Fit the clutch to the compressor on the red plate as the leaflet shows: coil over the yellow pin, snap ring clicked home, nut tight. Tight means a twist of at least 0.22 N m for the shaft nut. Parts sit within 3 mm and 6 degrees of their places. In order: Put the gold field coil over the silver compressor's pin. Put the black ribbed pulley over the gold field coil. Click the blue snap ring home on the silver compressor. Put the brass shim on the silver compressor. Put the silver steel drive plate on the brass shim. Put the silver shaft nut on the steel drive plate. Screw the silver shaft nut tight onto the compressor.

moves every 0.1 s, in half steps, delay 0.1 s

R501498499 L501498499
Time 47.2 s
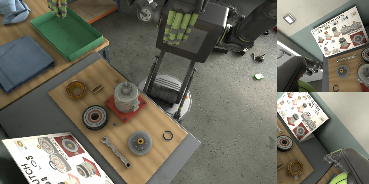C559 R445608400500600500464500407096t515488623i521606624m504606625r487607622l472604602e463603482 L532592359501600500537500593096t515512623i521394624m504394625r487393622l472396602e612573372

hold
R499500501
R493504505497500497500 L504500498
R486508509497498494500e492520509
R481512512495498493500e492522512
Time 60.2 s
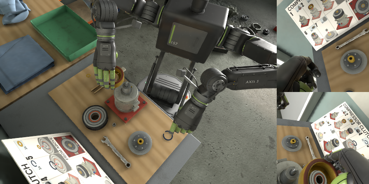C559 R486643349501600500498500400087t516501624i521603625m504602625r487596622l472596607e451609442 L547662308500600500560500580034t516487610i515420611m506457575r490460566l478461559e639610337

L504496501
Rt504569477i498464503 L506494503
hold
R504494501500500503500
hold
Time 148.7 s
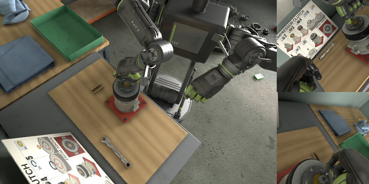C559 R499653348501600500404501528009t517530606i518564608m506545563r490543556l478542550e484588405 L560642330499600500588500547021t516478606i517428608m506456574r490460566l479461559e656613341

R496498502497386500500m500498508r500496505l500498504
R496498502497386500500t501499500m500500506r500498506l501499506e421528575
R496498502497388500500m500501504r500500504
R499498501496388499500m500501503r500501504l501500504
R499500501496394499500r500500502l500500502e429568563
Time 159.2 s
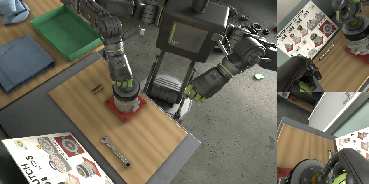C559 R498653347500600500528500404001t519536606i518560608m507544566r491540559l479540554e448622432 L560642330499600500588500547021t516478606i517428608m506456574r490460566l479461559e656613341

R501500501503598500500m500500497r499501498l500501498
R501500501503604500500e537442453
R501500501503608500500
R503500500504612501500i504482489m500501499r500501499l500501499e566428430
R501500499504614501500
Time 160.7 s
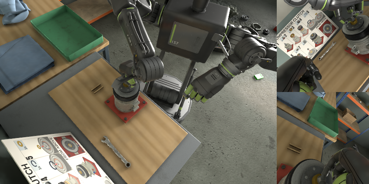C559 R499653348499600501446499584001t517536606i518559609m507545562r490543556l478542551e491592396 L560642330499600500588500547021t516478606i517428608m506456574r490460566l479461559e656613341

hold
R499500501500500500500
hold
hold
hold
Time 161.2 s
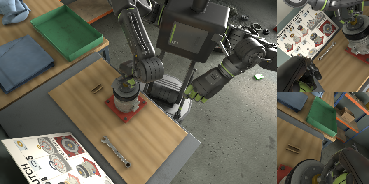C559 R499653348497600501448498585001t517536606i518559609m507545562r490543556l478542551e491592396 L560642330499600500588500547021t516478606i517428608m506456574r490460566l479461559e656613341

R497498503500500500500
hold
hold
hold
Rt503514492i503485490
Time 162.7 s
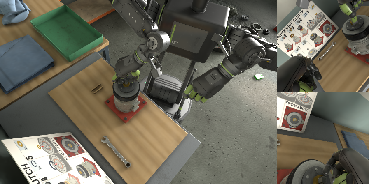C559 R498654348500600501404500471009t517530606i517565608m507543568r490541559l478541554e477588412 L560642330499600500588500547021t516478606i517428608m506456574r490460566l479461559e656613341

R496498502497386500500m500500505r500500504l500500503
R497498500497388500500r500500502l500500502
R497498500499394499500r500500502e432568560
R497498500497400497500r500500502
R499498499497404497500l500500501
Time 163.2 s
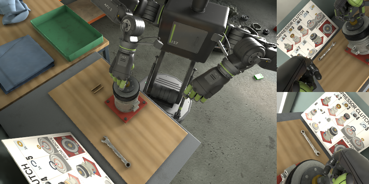C559 R498653347499600501476501403010t517530606i517565608m507543574r490541564l478540558e457602431 L560642330499600500588500547021t516478606i517428608m506456574r490460566l479461559e656613341

R499500499499406499500
R499498499499410499500e473570491
R500498500499406499500e476588467
R500500500499402499500e487588445
R501502501499396499500
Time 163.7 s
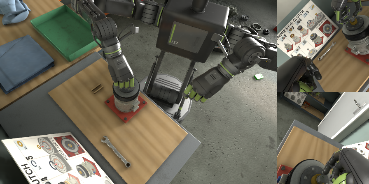C559 R498653347499600501560501420010t517529606i517565608m507543574r490541566l478540559e448621431 L560642330500600500588500547021t516478606i517428608m506456574r490460566l479461559e656613341

R504500501499390499500l501499501
R507496501499386499500
R507498501499390499500e542502409
R504498501499426499500
hold
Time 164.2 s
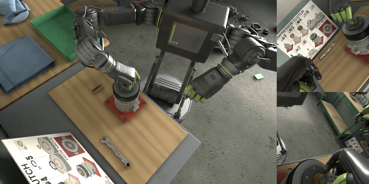C559 R499654346501600500600499506010t517529606i517565608m507543574r490541566l479539560e453630411 L560642330500600500588500547021t516478606i517428608m506456574r490460566l479461559e656613341

R500498503500496503500
hold
R501498501t501504500i501495500
hold
R503498503499502501500t500504500i500495500
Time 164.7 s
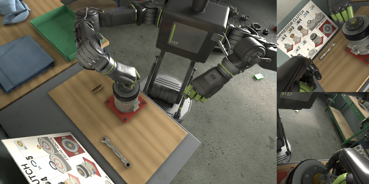C559 R499653346500600500599500512007t517531606i518563608m507543574r490541566l479539560e455630408 L560642330500600500588500547021t516478606i517428608m506456574r490460566l479461559e656613341

Ri499500500
R500498503500502500500t500502500i500501500
R501498501500502500500
R501498501500502500500t500502500
R501498501500502500500t500499500i500499499
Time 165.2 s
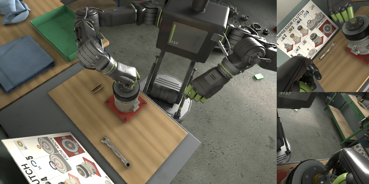C559 R499653347500600500600500510003t518535606i518562608m507543574r490541566l479539560e455630408 L560642330500600500588500547021t516478606i517428608m506456574r490460566l479461559e656613341

R501498501500508500500t501505497i501493496m500500499r500500499l500501499
R500498503501542501500t502512493i503486493m500500497r500500497l500500497e482494535
R497498503501580501500t502518489i503482490l501500497
R496498504500604500500m500500497r500500497l501500497
R496498504500612500500t502518489i501483489m500500497r500500497l501501497e473484583
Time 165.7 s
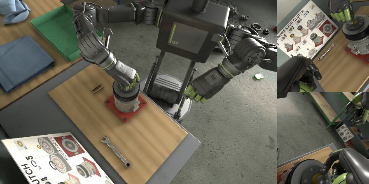C559 R499654346499600501595501469001t518536605i521560607m507543571r490541563l479539557e451629416 L560642330499600500588500547021t516478606i517428608m506456574r490460566l479461559e656612341

R497498506500608500500m500500497
R499500504500602500500m500500497r500500497l500500498e494468551
R500500503501598501500i502482489m500500497r500500497l500500498
R500500503501596501500
R500500503500596500500m500500497r499501497l500501498e517458491
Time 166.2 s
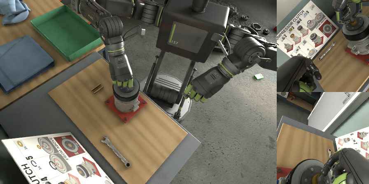C559 R499653347499600501528501404000t518536606i519560608m507543566r491541559l479540554e448622432 L560642330500600500588500547021t516478606i517428608m506456574r490460566l479461559e656613341

R500500503501600501500
R501500501503604500500e537442453
R503500503503608500500m500501498r500501499l500501499
R503500503501612501500e565432429
R503500503501614501500e574436427
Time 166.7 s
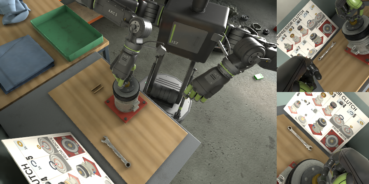C559 R499653348500600500436500423001t518536606i519559608m507544563r490542557l478541552e456608423 L560642330500600500588500547021t516478606i517428608m506456574r490460566l479461559e656613341

R504502501503612500500e587432434
R504500501503614500500e598434443
R506500500503614500500e599444447
R504500498501614499500e587470449
R504500498501616499500e576484452
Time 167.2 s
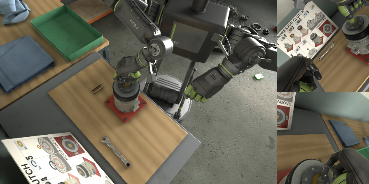C559 R499654348498600500402498518001t518536606i519559608m507544563r490542556l478541551e479591406 L560642330500600500588500547021t516478606i517428608m506456574r490460566l479461559e656613341

R503500497501616496500
R503500497500606497500e531518460
R501498499500566497500
R501498499500524497500
hold
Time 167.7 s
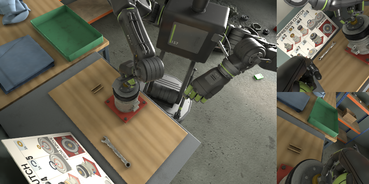C559 R499654348498600500447499585001t517536606i519559608m507544563r490542556l478541551e491591396 L560642330499600500588500547021t516478606i517428608m506456574r490460566l479461559e656613341

hold
R499498499t503514492i502486492r500501499
R499498499500490497500t501505498i501495498r500501500
R497498500500452497500t500499500i500501500r500499500
R499500501498410496500t500496501i501503500r500499500
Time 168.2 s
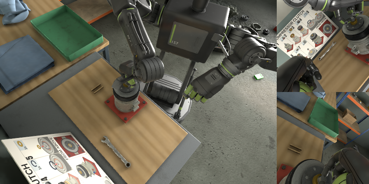C559 R499654348498600501441498581001t518536606i519559608m507544563r490543556l478541551e491592396 L560642330499600500588500547021t516478606i517428608m506456574r490460566l479461559e656613341

R500500503497390497500t500495500i500505499e471476547
R499498504499386499500
R499496504499386499500m500500502r500500502l500499501
R499498501497388500500t500499500i499501500m500499506r500499504l501498503e437502567
R497498500497388500500t500499500r499501505l500498505
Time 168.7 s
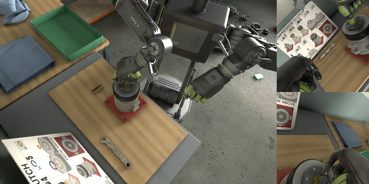C559 R499654348500600500400500492009t518531606i519564607m507544564r490541557l478541552e481588408 L560642330499600500588500547021t516478606i517428608m506456574r490460566l479461559e656613341

R499498501499388499500m500500506r500499506l500499503
R496498502499388499500t500499500m499500506l500500502e416548575
R496498502497388500500r500498503l501500502
R497498500497392500500m500500504r500500502
R499500499499398499500r500500502e444568549
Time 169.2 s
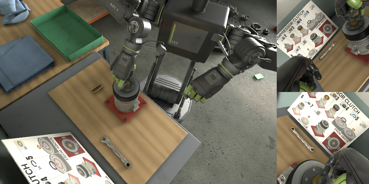C559 R498654347499600501458500409009t518530606i518565607m506543573r490540564l479539557e460597428 L560642330499600500588500547021t516478606i517428608m506456574r490460566l479461559e656613341

R499498499499404499500l500500502
R500498500499408499500r500500501
R500498500499408499500l500500502e468578490
R500500500500406497500e474590466
R497502500501402499500e487586445
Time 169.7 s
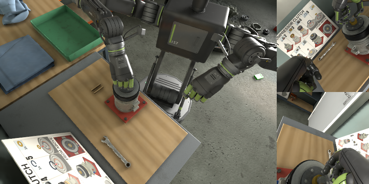C559 R499653347499600500545501411009t518530606i518565608m507544574r490540566l479539559e449616434 L560642330499600500588500547021t516478606i517428608m506456574r490460566l479461559e656613341

R500500500500396500500
R504500501499390499500
R507498501499386499500
R507498501499390499500e541504410
R507498501500428500500
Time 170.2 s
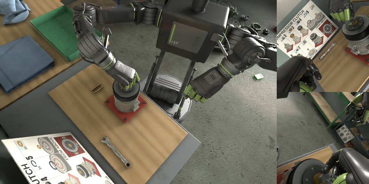C559 R499654347500600500599500490010t518530606i518565608m507544574r490540566l479539560e451630416 L560642330500600500588500547021t516478606i517428608m506456574r490460566l479461559e656613341

R504498501500472500500
hold
hold
R499496501500502503500t500504500i500496500
R499496501t500505500i500495500
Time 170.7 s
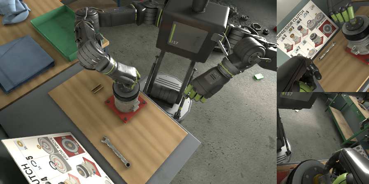C559 R499654347500600500599500512010t518530606i518565608m507544574r490540566l479539560e455630408 L560642330500600500588500547021t516478606i517428608m506456574r490460566l479461559e656612341

R500498503501502501500
R500498503500504500500i500495500
Ri500501500
R499498501500502500500t500501500i500501500
R499498501500502500500t500502500
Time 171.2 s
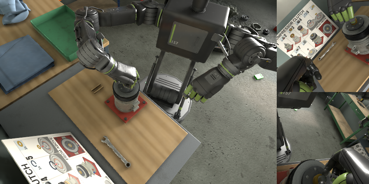C559 R499653347499600500600501510003t518535606i518561608m507544574r490540566l479539560e455629409 L560642330500600500588500547021t516478606i517428608m506456574r490460566l479461559e656612341

R501498501500510500500t501501498i501496498
R499498501500546500500t501508495i502488494m500500497r500500498l500500498e481494539
R497498503501584501500t502515490i503483490r500500497
R496498504500606503500t502517490i504482489m500500497l501500497
R496498504500612500500m500500497r500500497e474480582
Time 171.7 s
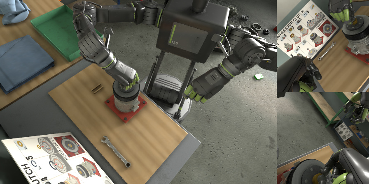C559 R499654346498600501594502467001t518536605i519560607m507544572r490540564l478539558e451628416 L560642330499600500588500547021t516478606i517428608m506456574r490460566l479461559e656613341

R496498504500608500500i503481489m500500497r500500497l501501498
R497498503500602500500m500500497l501500498e494468551
R497498503500598500500m500500497r500500497l500500498
R497500503500598500500m500500497l500500498
R497500503500598500500e517458491
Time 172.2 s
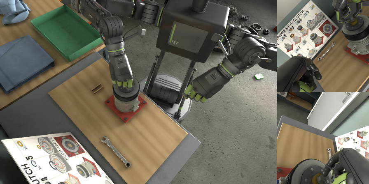C559 R498653347499600501526501403000t519536606i518560608m507544567r490540560l479540555e448621432 L560642330499600500588500547021t516478606i517428608m506456574r490460566l479461559e656613341

R499500501501600501500t501517489i504482488m500500497r500501498l500501498
R499500501501604501500
R500500503501608501500e551438438
R501500501501612501500m500501498r499501498l500501498e568428432
R501500501503614500500
